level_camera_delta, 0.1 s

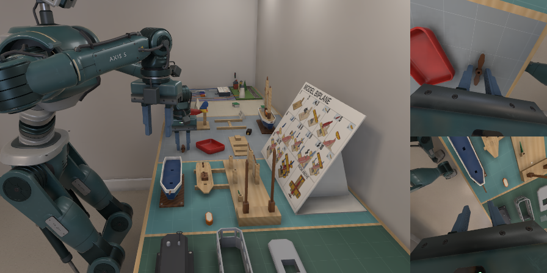R -118 267 778, -3 100 1, 97 3 -22, 40. L -94 487 1220, 1 100 1, -100 1 -4, 27. Base. Camera 500, -1 34 94, 100 2 0

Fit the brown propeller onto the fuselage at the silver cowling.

L500499500500499500481
